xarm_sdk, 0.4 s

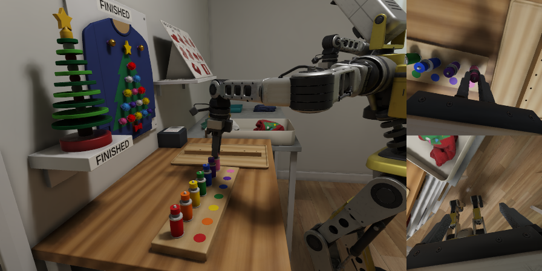R 306 -151 245, 0 0 -100, 0 -100 0, 110. L 307 540 91, 10 7 -99, 60 -80 0, 19. Base. Camera -279 989 356, 80 -54 -27, -58 -82 -5
right.set_servo_cartesian([306.4, -150.8, 244.9, -180.0, 0.0, 0.0])
right.set_gripper_position(850)
left.set_servo_cartesian([307.1, 540.4, 91.2, 180.0, -7.0, 37.0])
left.set_gripper_position(147)
base.move(0.0, 0.0, 0.0)

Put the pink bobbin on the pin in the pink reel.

right.set_servo_cartesian([306.5, -150.6, 244.8, -180.0, 0.0, 0.0])
left.set_servo_cartesian([307.1, 540.4, 90.2, 179.9, -7.0, 37.0])
left.set_gripper_position(247)
base.move(-0.1, 0.0, 0.0)
